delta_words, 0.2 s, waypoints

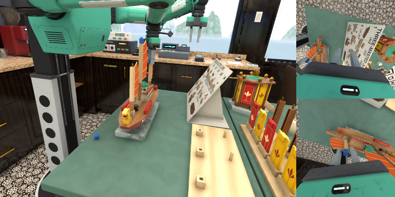R 22 145 912, -1 100 -3, 29 -2 -96, 30. L 266 32 1027, 0 100 0, 98 0 -22, 30. Base. Camera 1200, 2 36 93, 100 -4 0

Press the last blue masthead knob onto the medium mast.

R up 8 L right 0 B500500500
